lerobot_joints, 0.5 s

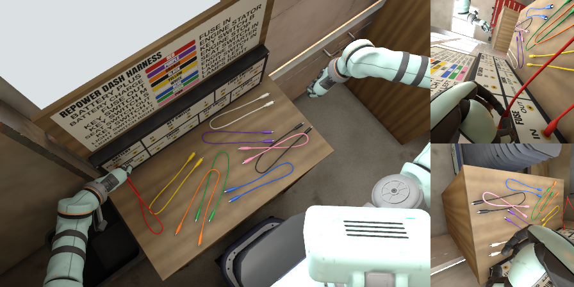R joints 60 104 -49 119 124 -69 -68, 458 -368 167, 57 -31 -77, -21 84 -50, 11, tips 14 23 90, 15 56 91, 5 37 62. L joints 112 74 -128 90 4 39 35, 584 244 122, 46 -18 -87, 0 98 -21, 1, tips 15 -29 91, 15 -47 92, 6 -37 52. Torso joints 209. Base. Camera 242 160 1075, 25 -18 -95, -60 -80 0
{"right_j1.pos": 59.8, "right_j2.pos": 103.8, "right_j3.pos": -48.6, "right_j4.pos": 119.1, "right_j5.pos": 124.5, "right_j6.pos": -69.1, "right_j7.pos": -67.9, "right_grip.pos": 13, "right_thumb_x.pos": 14.1, "right_thumb_y.pos": 23.0, "right_thumb_z.pos": 90.3, "right_index_x.pos": 14.6, "right_index_y.pos": 55.9, "right_index_z.pos": 91.3, "right_middle_x.pos": 5.3, "right_middle_y.pos": 36.6, "right_middle_z.pos": 62.4, "left_j1.pos": 112.2, "left_j2.pos": 73.6, "left_j3.pos": -127.7, "left_j4.pos": 89.8, "left_j5.pos": 3.6, "left_j6.pos": 38.6, "left_j7.pos": 35.4, "left_grip.pos": 1, "left_thumb_x.pos": 15.3, "left_thumb_y.pos": -28.6, "left_thumb_z.pos": 90.7, "left_index_x.pos": 15.4, "left_index_y.pos": -47.4, "left_index_z.pos": 91.9, "left_middle_x.pos": 5.7, "left_middle_y.pos": -37.5, "left_middle_z.pos": 52.4, "t1.pos": 208.8, "forward.pos": 0.0, "left.pos": 0.0, "turn_left.pos": 0.0}

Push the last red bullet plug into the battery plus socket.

{"right_j1.pos": 59.9, "right_j2.pos": 103.2, "right_j3.pos": -48.7, "right_j4.pos": 118.7, "right_j5.pos": 124.4, "right_j6.pos": -69.6, "right_j7.pos": -67.6, "right_grip.pos": 13, "right_thumb_x.pos": 14.2, "right_thumb_y.pos": 22.9, "right_thumb_z.pos": 90.3, "right_index_x.pos": 14.6, "right_index_y.pos": 56.0, "right_index_z.pos": 91.3, "right_middle_x.pos": 5.0, "right_middle_y.pos": 36.6, "right_middle_z.pos": 63.0, "left_j1.pos": 110.9, "left_j2.pos": 71.8, "left_j3.pos": -127.1, "left_j4.pos": 86.0, "left_j5.pos": 3.5, "left_j6.pos": 40.6, "left_j7.pos": 35.1, "left_grip.pos": 0, "left_thumb_x.pos": 17.3, "left_thumb_y.pos": -46.1, "left_thumb_z.pos": 80.2, "left_index_x.pos": 19.5, "left_index_y.pos": -30.8, "left_index_z.pos": 80.5, "left_middle_x.pos": 5.7, "left_middle_y.pos": -37.3, "left_middle_z.pos": 52.4, "t1.pos": 208.8, "forward.pos": 0.0, "left.pos": 0.0, "turn_left.pos": 0.0}
